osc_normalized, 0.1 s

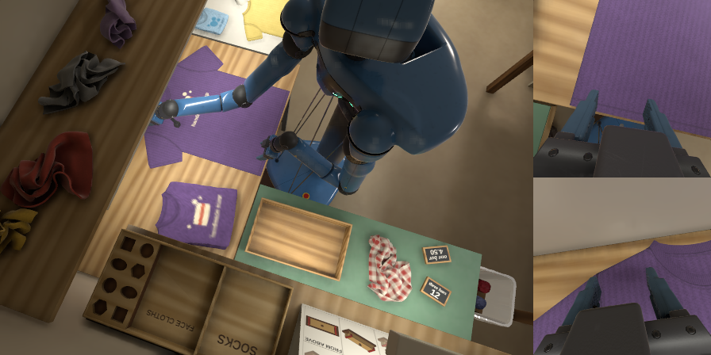R 719 -451 84, 54 -46 -71, -66 -75 0, 65. L 305 -54 93, 40 -32 -86, -63 -77 -1, 65. Base. Camera 493 399 1398, -11 -24 -96, -90 43 0

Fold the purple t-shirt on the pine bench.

[-0.001, -0.019, -0.010, 0.000, 0.000, 0.000, -0.38, -0.021, -0.014, -0.007, 0.000, 0.014, -0.015, -0.38, 0.000, 0.000, 0.000]
